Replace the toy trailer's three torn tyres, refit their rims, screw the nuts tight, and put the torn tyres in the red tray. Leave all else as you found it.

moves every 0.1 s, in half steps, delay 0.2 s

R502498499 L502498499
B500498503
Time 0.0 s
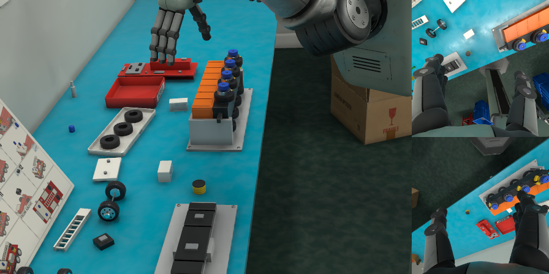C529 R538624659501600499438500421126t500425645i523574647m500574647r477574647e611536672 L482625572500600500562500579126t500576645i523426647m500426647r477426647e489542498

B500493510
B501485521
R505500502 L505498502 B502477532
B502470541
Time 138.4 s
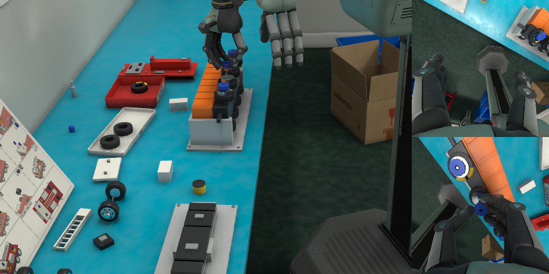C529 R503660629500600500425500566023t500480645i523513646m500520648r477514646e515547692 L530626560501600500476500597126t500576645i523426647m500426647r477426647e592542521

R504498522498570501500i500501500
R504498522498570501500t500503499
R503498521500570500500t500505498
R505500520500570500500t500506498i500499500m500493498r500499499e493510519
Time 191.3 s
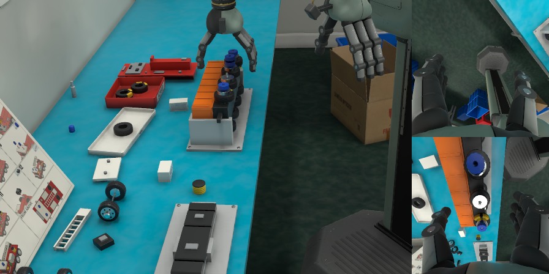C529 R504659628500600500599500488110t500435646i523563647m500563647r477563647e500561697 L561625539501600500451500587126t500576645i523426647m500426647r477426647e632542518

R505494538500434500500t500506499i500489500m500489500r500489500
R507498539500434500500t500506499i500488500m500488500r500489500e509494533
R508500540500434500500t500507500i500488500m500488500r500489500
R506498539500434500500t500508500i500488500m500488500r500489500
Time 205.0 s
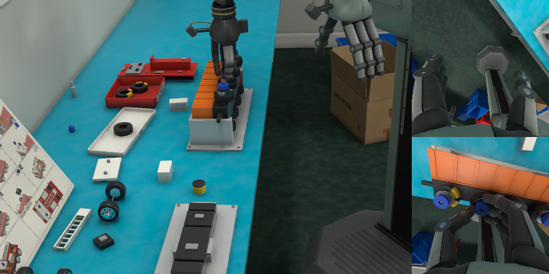C529 R503666626500600500507500600022t500482644i523513644m500522647r477513644e498565694 L561626539501600500451500587126t500576645i523426647m500426647r477426647e632542518

R500500504500608500500
R501500506498610501500e495512504
R503498505498610501500
R503498505499608498500
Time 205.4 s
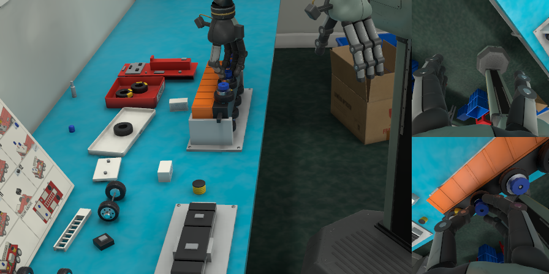C529 R502666626500600500578500562022t500482644i523512644m500522647r477512644e497567695 L561626539501600500451500587126t500576645i523426647m500426647r477426647e632542518

R503500505499610498500e496512502
R503500505500610500500e504490498
R504498505500608500500e505488496
R504498505500610500500
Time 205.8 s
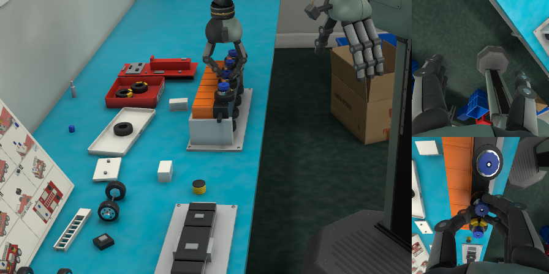C529 R502666627500600500599500485022t500483644i523512644m500522647r477512644e497568695 L561626539501600500451500587126t500576645i523426647m500426647r477426647e632542518

R504500505499610498500e496510502
R504500503497608499500
R504498503500608500500e501494497
R504498500500610500500e503488492
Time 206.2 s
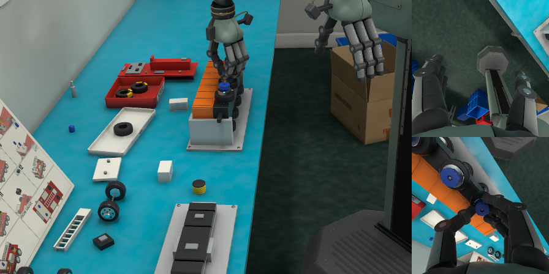C529 R503666627500600500556500417022t500483644i523512644m500523647r477512644e497569696 L561625540501600500451500587126t500576645i523426647m500426647r477426647e632542518

R504500500500610500500
R504498500498610501500e497508499
R504498498498608501500
R504500498499610498500t500509497m500488497
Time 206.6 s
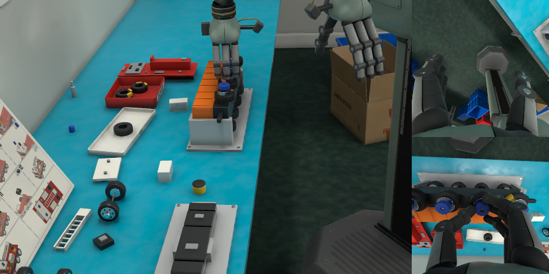C529 R503666628500600500477500403022t500483644i523512644m500523647r477512644e497569696 L561625540501600500451500587126t500576645i523426647m500426647r477426647e632542518

R502498499499602498500t500507498m500491498e496510497
R502498499500564500500t500502499m500497499
R502500499500518500500t500500499m500501500
R500500500500460500500t500500499i500501500r500501500
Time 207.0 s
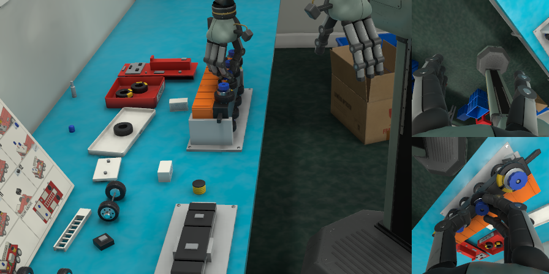C529 R503666627500600500421500439023t500482644i523512644m500523647r477512644e496571696 L561625540501600500451500587126t500576645i523426647m500426647r477426647e632542518

R499498503500414500500t500500499i500502500m500501500r500502500
R499498503501394502500t500499500m500502500e504488498
R499498503501390502500t500498500i500504500m500504500r500504500
R500498500500390500500t500494501i500507501m500504500r500508501e505486496
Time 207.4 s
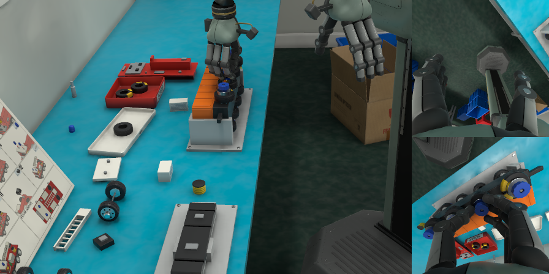C529 R503667627500600500461500408026t500481644i523514644m500524647r477513644e496570696 L561626539501600500451500587126t500576645i523426647m500426647r477426647e632542518

R500500500500390500500t500493501i500508502m500502500r500508502
R501498502501390502500t500495501i500507502r500507502
R501498502501390502500i500505501m500498499r500505501e505486493
R500500500500390500500m500497500
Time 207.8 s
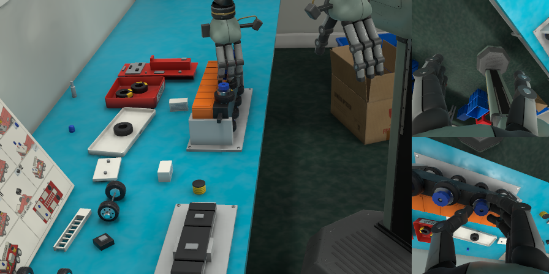C529 R503666627500600500542500409035t500475645i523521646m500527647r477521646e497567695 L561625539501600500451500587126t500576645i523426647m500426647r477426647e632542518

R500498500500392500500
R503498501500392500500e506486490
R503498501501390502500
R500498500501390502500
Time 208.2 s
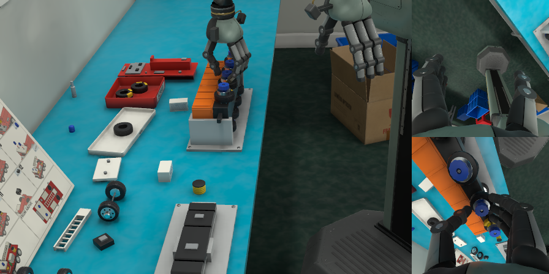C529 R503666627500600500595500469033t500475645i523524646m500525647r477524646e499564695 L561625539501600500451500587126t500576645i523426647m500426647r477426647e632542518

R502500499501390502500e506486490
R502500499500390500500
R502498499500388500500
R503498501501390502500e506486490
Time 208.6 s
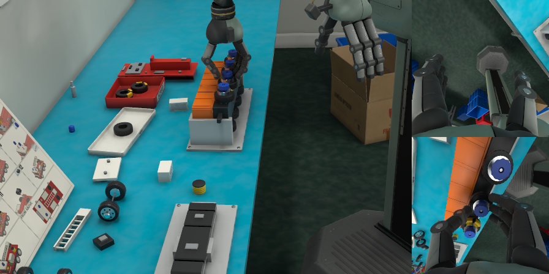C529 R503667626500600500587500550032t500475645i523524646m500525647r477524646e500561693 L561626539501600500451500587126t500576645i523426647m500426647r477426647e632542518

R503498501501390502500e501496493
R503498501500390500500
R504500503500390500500
R504498503501390502500
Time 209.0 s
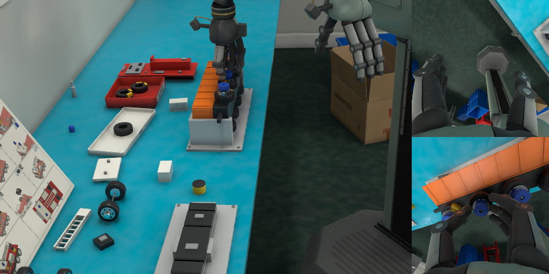C529 R503666626500600500522500597032t500475645i523524646m500524647r477524646e500560693 L561625539501600500451500587126t500576645i523426647m500426647r477426647e632542518

R504498503501390502500e496506497
R504498500500390500500
R504500503500390500500
R502498504500390500500
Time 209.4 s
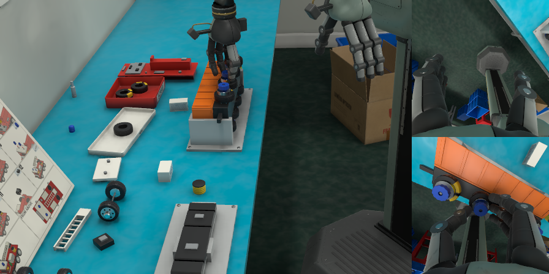C529 R503666626500600500443500582032t500475645i523524646m500524647r477524646e500560693 L561625539501600500451500587126t500576645i523426647m500426647r477426647e632542518

R502498504501390502500t500502500i500499500m500498500r500499500
R501498502501388502500t500505500i500496500m500495500r500496500
R502500504500398500500m500495500
R502498504500436500500t500505500i500496500m500495500r500496500
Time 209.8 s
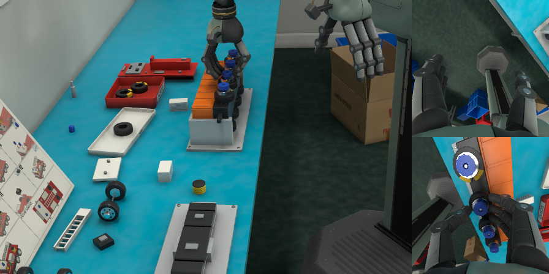C529 R503666627500600500401500514029t500476645i523523646m500523647r477523646e501557692 L561625540501600500451500587126t500576645i523426647m500426647r477426647e632542518

R503498501500478500500t500504500i500496500m500499499r500496500
Rt500501500i500499500m500498499r500499500
Rt500504499i500499500m500496499r500499500
Rt500509497i500498499m500492498r500497499
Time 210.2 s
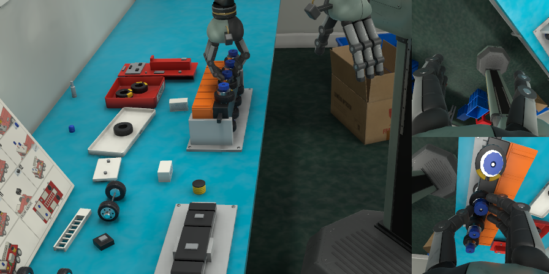C529 R503666627500600500401500485024t500480645i523519646m500522647r477519646e502557692 L561625540501600500451500587126t500576645i523426647m500426647r477426647e632542518

Rt500512495i500496498m500491497r500495498
hold
Rt500511496i500496499m500489497r500496499
Rr500498500
hold
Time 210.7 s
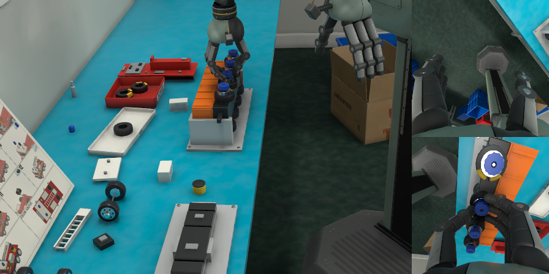C529 R504667627500600500401500485022t500482644i523514644m500522647r477514645e502557692 L561625540501600500451500587126t500576645i523426647m500426647r477426647e632542518

hold
R499498498500546500500m500488497
R499498498500592500500e495510498
R499498498498608501500
R499498498498610501500
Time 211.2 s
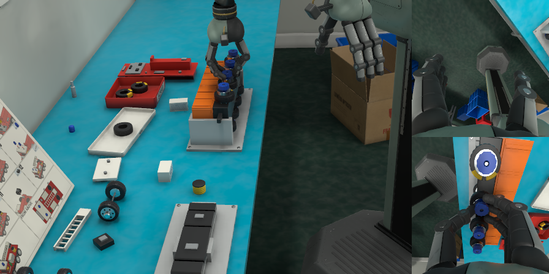C529 R504667627500600500402500518022t500482644i523513644m500521647r477513645e501558692 L561625540501600500451500587126t500576645i523426647m500426647r477426647e632542518

R499498498499610498500e493514503
R500498500499612498500
R500498500500612500500
R498498501500612500500e494514501
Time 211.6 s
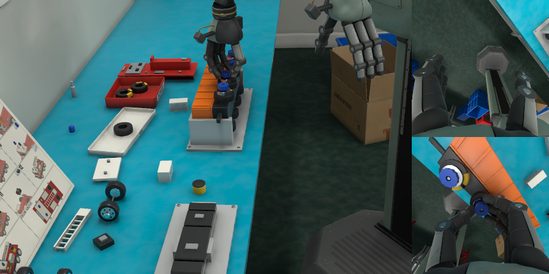C529 R503667626500600500446500584022t500482644i523513644m500522647r477513645e500561693 L561625539501600500451500587126t500576645i523426647m500426647r477426647e632542518

R499498503500610500500
R499498503500610500500
R499500503498610501500e493514503
R499500503498610501500
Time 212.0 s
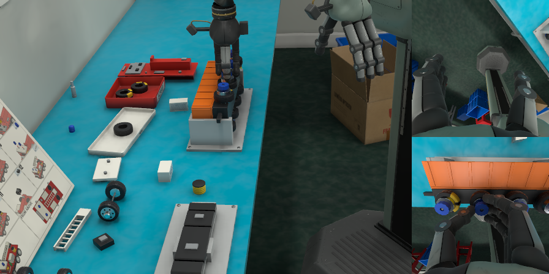C529 R503667626500600501526499597022t500482644i523513644m500522647r477513645e498565693 L561625539501600500451500587126t500576645i523426647m500426647r477426647e632542518

R502500504499608498500
R500500504499610498500e495512504
R502500504498610501500
R502498504498612501500
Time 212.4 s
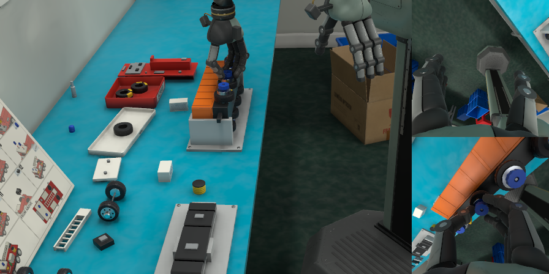C529 R502667626500600500588499547022t500482644i523513644m500522647r477513645e497567694 L561626539501600500451500587126t500576645i523426647m500426647r477426647e632542518

R503500505500610500500e495514503
R502500504500608500500e499504498
R504500503500608500500e505488496
R504500503498610501500
